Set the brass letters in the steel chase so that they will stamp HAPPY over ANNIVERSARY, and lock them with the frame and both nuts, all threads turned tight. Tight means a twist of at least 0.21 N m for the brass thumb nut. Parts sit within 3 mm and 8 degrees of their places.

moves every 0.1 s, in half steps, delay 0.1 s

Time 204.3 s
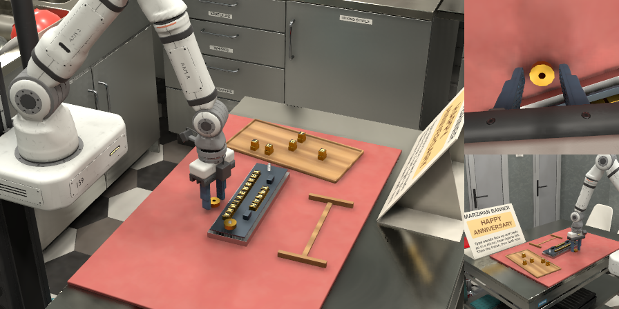C532 R483770632500600500564500577042e445627640

R500500500500500500480
hold
hold
hold
hold
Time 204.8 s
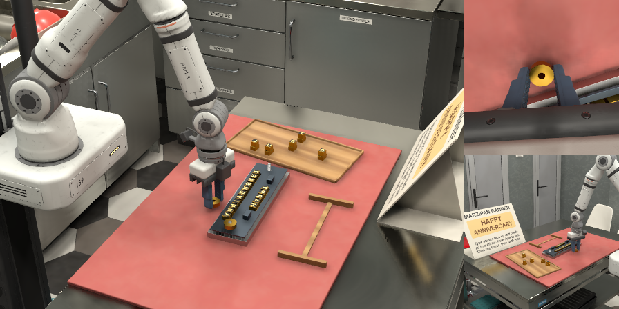C532 R483771632500600500564500577028e445627640

hold
hold
R500500500500500500490
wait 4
R500486500
R500472500
R500456502
R500448502500496500500
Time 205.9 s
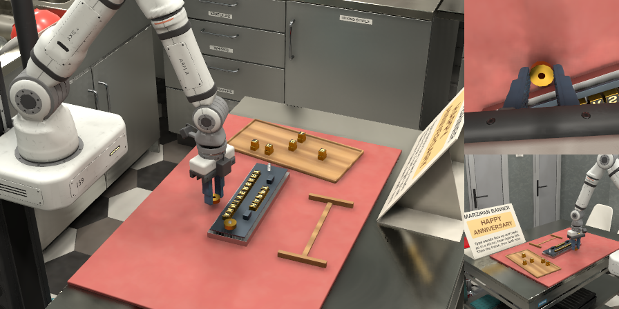C532 R483766632500600500564500577028e441624641

R508448506500478500500
R515456513500454500500
R525474521500424500500
R532490528498402500500
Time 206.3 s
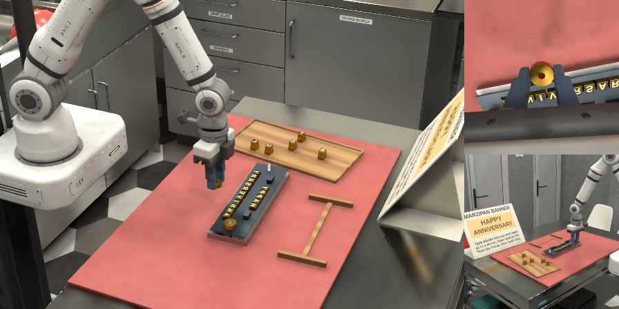C532 R485757634500600500545500589028e436620644

R536498530498392500500
R536500532500388500500
R536498532500386500500
R536498532500386500500
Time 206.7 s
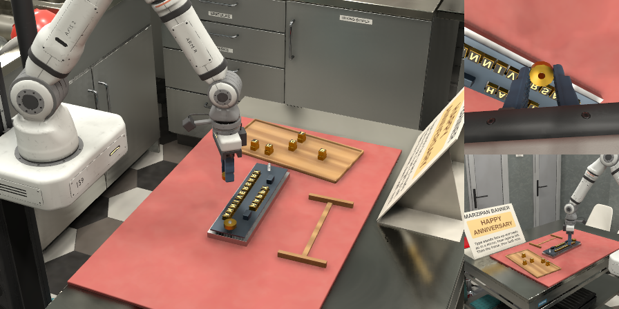C532 R492757640500600500468500595028e439621647

R536500532500386500500
R538500532500386500500
R538498532498388500500
R536500532498388500500
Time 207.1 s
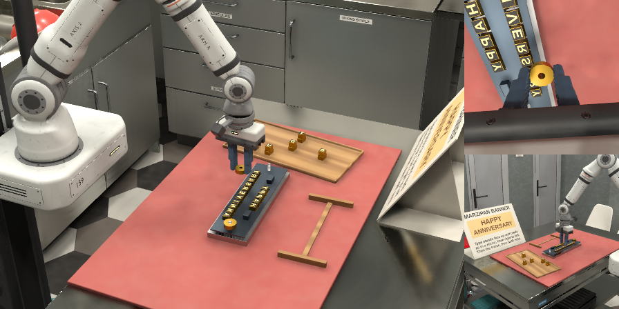C532 R500756647500600500409500541028e442624650

R536500532500386500500
R536498530500386500500
R536498530500386500500
R536500532500386500500
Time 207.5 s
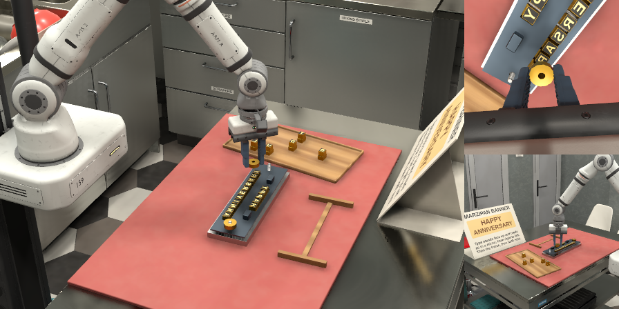C532 R509756654500600500412500452028e447627655

R536500532500390500500
R534500530500396500500
R527502524500418500500
R517506515500444500500
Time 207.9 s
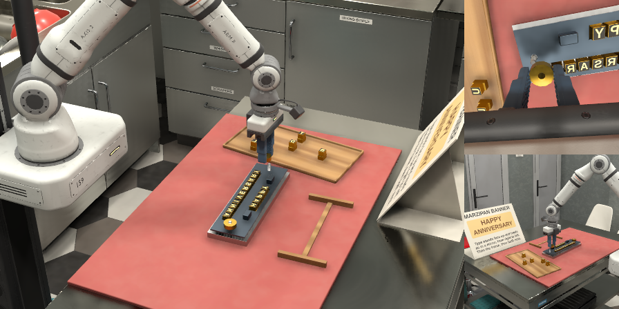C532 R515757660500600500461500408028e450630657

R508508506500472498500
R502508502500490500500
R498506500500498500500
R500502500
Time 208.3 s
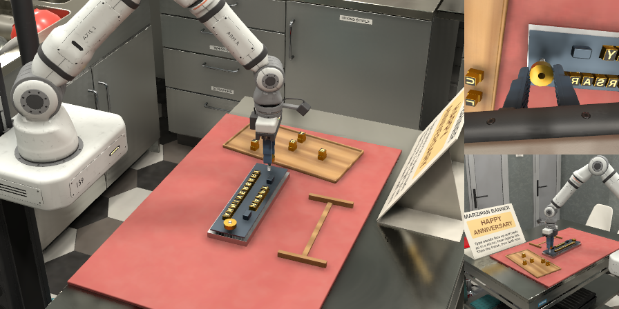C532 R517758661500600500479500402028e452632658

hold
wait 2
R500502500
R500504500
R500504500
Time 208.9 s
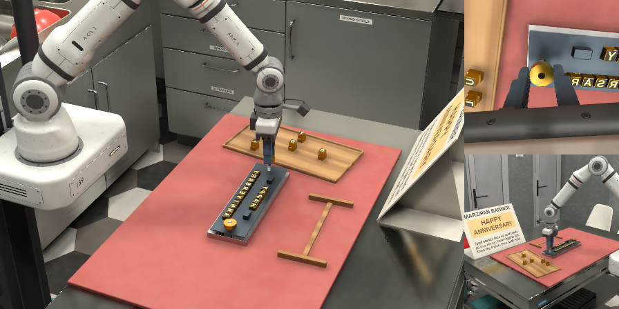C532 R517759661500600500479500402028e453632658

R500506500
R500508500
R500508500
R500508500
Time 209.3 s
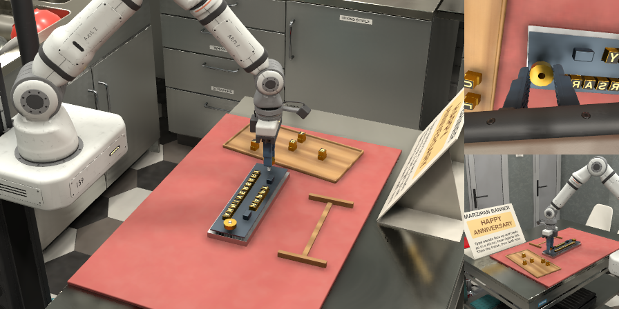C532 R517760661500600500479500402028e453633658

R500508500
R500510500
R500510500
R498510500
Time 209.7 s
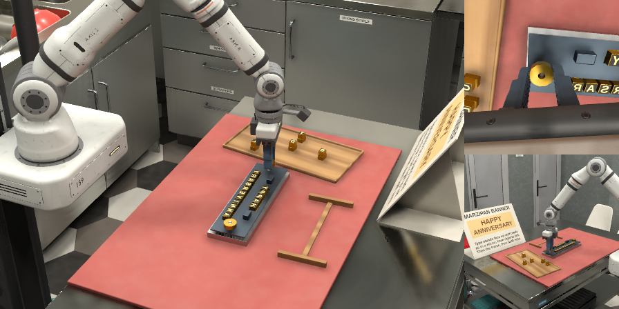C532 R517762661500600500479500402028e454634658

R498506500
hold
hold
R500504500500548500500
R500504500500596500500
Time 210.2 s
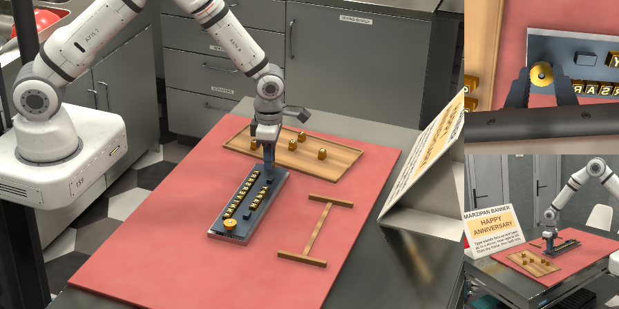C532 R517763661500600500479500402027e455634658

R500504500500620500500
R500504500500622500500
R500504502500622498500
R500504502500620498500
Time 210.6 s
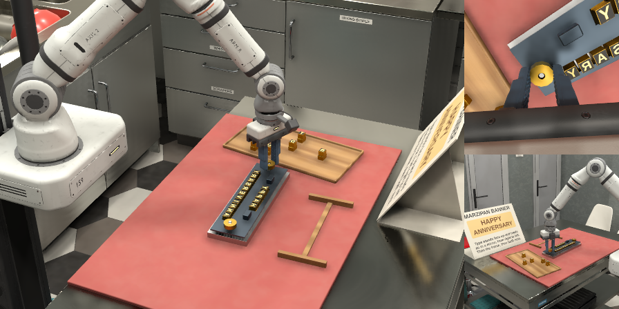C532 R517763661500600500412500453027e455635658

R500504502502622498500
R500504502502622498500
R500504502502622498500
R500504502500622498500
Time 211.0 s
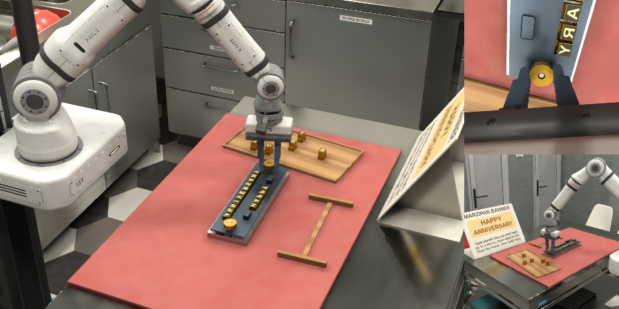C532 R517763661500600500404500527027e455635658

R500504502500622498500
R500504500500622498500
R500504500500622498500
R500504500500622498500
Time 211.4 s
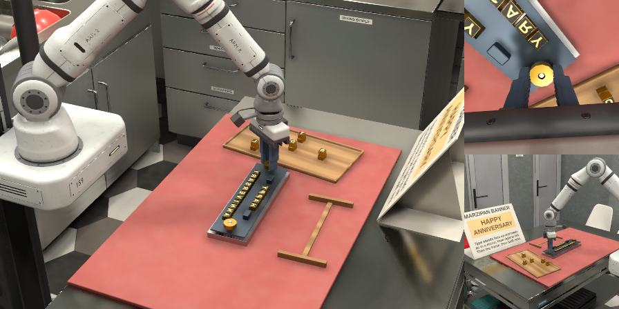C532 R517763661500600500458500591027e455635658

R500504500500622498500
R500504500500622498500
R500504500500622498500
R500504500500622498500
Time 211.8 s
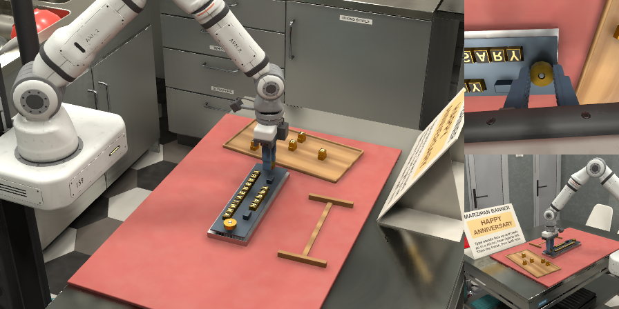C532 R517763661500600500543500590027e455635658

R500504500500622498500
R500504500500622498500
R500504500500620498500
R500504500500620498500
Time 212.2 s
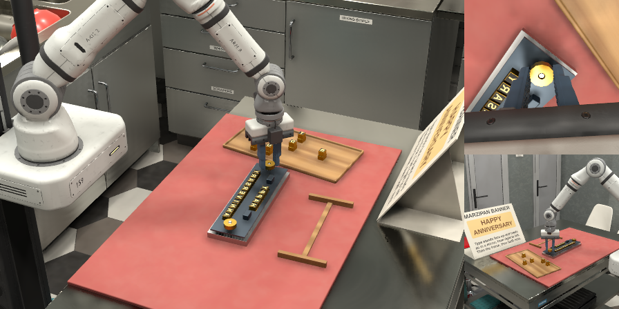C532 R517763661499600500599501515027e455635658

R500504500500622498500
R500504500500622498500
R500504500500622496500
R500504500500618496500
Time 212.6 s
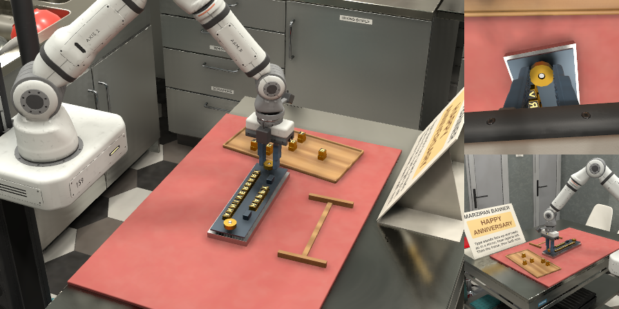C532 R517763661499600500582501443027e455635658

R500504500500590498500
R500504500500556500510
R500504500500528500500
hold
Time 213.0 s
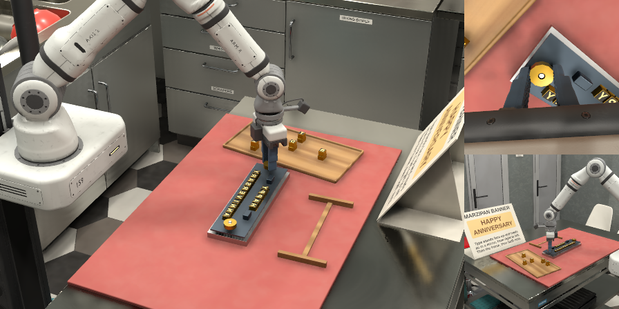C532 R517763661500600500532500405027e455635658

hold
R498500500500492500500
R498496500500454500500
R500494500498410500500
